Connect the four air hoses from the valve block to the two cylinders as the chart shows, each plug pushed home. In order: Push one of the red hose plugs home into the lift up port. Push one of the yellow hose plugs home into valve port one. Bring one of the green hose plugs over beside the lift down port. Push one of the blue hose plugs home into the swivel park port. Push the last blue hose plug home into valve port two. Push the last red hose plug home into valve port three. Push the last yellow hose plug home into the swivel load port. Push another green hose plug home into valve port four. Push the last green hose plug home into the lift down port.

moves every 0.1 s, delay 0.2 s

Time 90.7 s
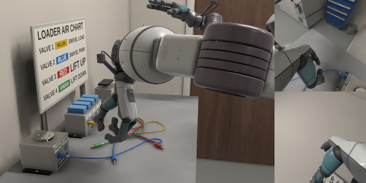C517 R523508589418488445448476582119t521486652i530630654m506630655e631610652 L473595456439579502437449558006t524461633i526423635m509446593e540525378

L505506508510488492500
L503506508508489488500
L503505507505490485500
L502504506503490484500
L501504506501490484500e489502517
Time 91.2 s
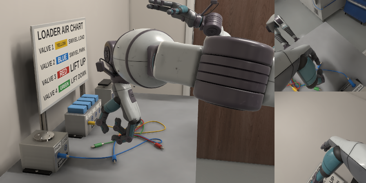C517 R523508589417488445448476582119t521486652i530630654m506630655e630610652 L477598461447585504420449532006t524461633i526423635m509446593e539530377

L500504507500489485500
L501504507499489485500
L501506506499489485500
L501506505499489485500
L502506506498488486500
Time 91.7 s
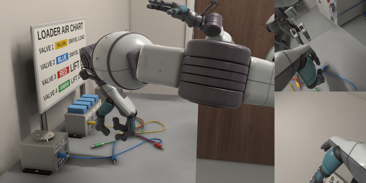C517 R523508589417488445449476582119t521486652i530630654m506630655e630610652 L479601464472596498405473513006t524461633i526423635m509446593e533532386

L502507507497487487500
L503507508498487489500
L504508507499488492500
L503505504500492496500
L501502501
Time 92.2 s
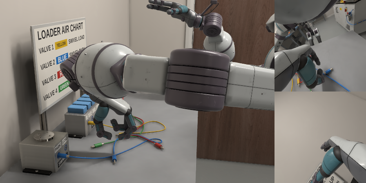C517 R523508589417488445449477582119t521486652i530630654m506630655e630610652 L481604467498600492400497492006t524461633i526423635m509446593e527537394

hold
hold
hold
hold
L500508494
L500517488e501505494
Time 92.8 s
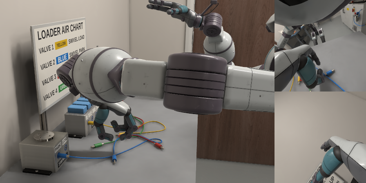C517 R523508589417488445448476582119t521486652i530630654m506630655e630610652 L482606468502600492401501485006t524461633i526423635m509446593e527539394

L500523488e501507494
L499522492
L500520496
L500515499
L502510500
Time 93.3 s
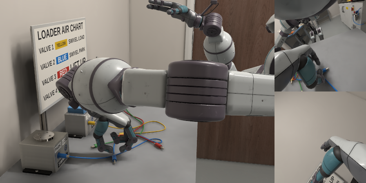C517 R523508589417488445448476582119t521486652i530630654m506630655e630610652 L481615464502600492401501485006t524461633i526423635m509446593e527542392

L503506500
L503503500500500500500
L503503501
L502505501
L501507500
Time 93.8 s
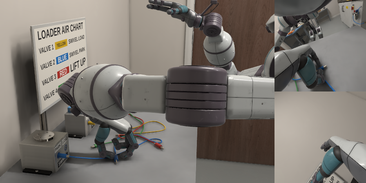C517 R523508589418488445448476582119t521486652i530630654m506630655e630610652 L483619464502600492401501485006t524461633i526423635m509446593e527544391

L500506500
L500503500
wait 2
Lt499498500i500503500
Lt500497500i501504500
hold
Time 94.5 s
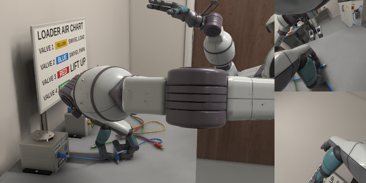C517 R523508589418488445448476582119t521486652i530630654m506630655e630610652 L483620464502600492401501485006t524461633i526423635m509446593e527545391

Lt500496501i501504501
Li500504501
Li500504500
Lt500500499i500501499
Lt500497498i500504498m500500498
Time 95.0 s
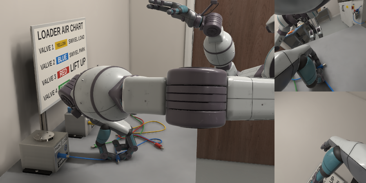C517 R524508589418488445448476582119t521486652i530630654m506630655e630610652 L483620464502600492401501485001t524458633i527428636m509446593e527545391

Lt501494497i501506497m500501496
Lt501493497i501507497
L500500500t501493498m500500496
L500495500m500500496
L500490500m500500496
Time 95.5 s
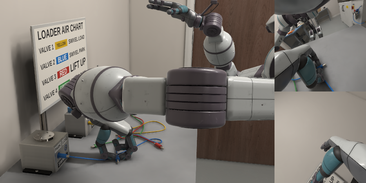C517 R523508589418488445448476582119t521486652i530630654m506630655e630610652 L483621464502600492401501485000t524457632i527430634m509447589e527545391

L500486500m500500496
L500484500
L500482500m500500496e502490500
L500482500e502488501
L500484500
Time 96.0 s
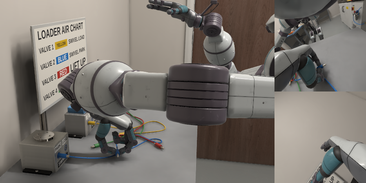C517 R523508589418488445448476582119t521486652i530630654m506630655e630610652 L483614464502600492401501485000t524457633i527430635m509446583e528543391

L500489500m500499498
hold
L500499500
Lm500499499
hold
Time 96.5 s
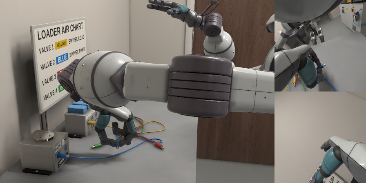C517 R523508589418488445448476582119t521486652i530630654m506630655e630610652 L483608464502600492401501485000t524457633i527430635m509445580e529539391

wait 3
L500495507501506501500t501488495i502511495m500500501
L501490513501512503500t502482491i503517491
L502487517501514507500t503480490i504518489
L502488516502514510500i504519489
L503489514503514512500m500500499
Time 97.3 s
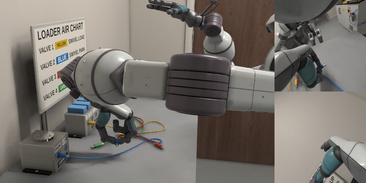C517 R523508589417488445448476582119t521486652i530630654m506630655e630610652 L483607466500600492400499493000t523456632i528431635m509445579e528538393

L503491511503513514500t505481490
L503493511503512515500
L503494511503511515500
L503495511503511515500e507489492
L503496510503511515500e507490492
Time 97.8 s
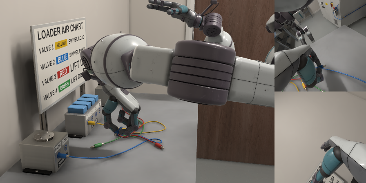C517 R523508589418488445448476582119t521486652i530630654m506630655e630610652 L483601474476597499404477516000t523456632i527431635m509445579e530532392

L503497511502511515500e507492491
L503499511502510515500e505495494
L502498514501511515500e504492497
L502498516499512514500
L501499519496514510500
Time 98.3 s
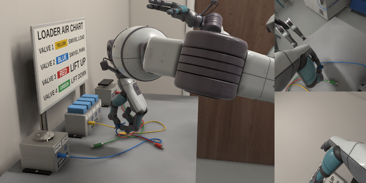C517 R523508589418488445448476582119t521486652i530630654m506630655e630610652 L483599480451587510419451533000t523456632i527431635m509445579e533528388

L500501521493515506500
L499501523491516504500
L500502522490516503500
L500503521489516502500
L500503520489515502500
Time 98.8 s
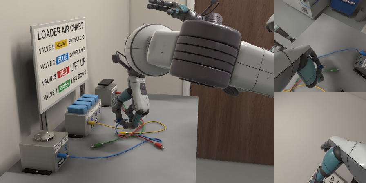C517 R523508589417488445448476582119t521486652i530630654m506630655e631610652 L483599490442579517439443556000t523456632i527431635m509445579e530524396

L499503518489514499500e494491529
L498503515489514496500
L498502514488513494500
L498502513487512493500
L498502512487511492500
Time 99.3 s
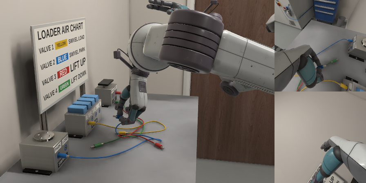C517 R523508589417488445449477582119t521486652i530630654m506630655e630610652 L483600500447583517458457580000t523456632i527431635m509445579e526520412

L497503512488511492500
L497503512488511491500
L497503512488511491500
L497503512488511491500e498498533
L496503512487510491500e501493537
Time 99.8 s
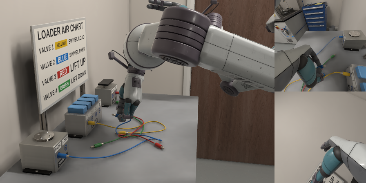C517 R523508589417488445449476582119t521486652i530630654m506630655e630610652 L482602506463593506472482594000t523456632i527431635m509445579e523520427

L495503513487510491500e504489541
L495504514488510491500e503494540
L493505514488511491500e501502536
L491507514488512492500e500508534
L487510512490513493500e500509528
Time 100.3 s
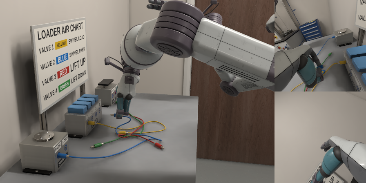C517 R523508589417488445449477582119t521486652i530630654m506630655e630610652 L481604512480598490489508599000t523456632i527431635m509445579e524518447

L484511510492513495500
L478511507496509498500
L474511506499505501500t506481491i504519488
L474507504
L480504504
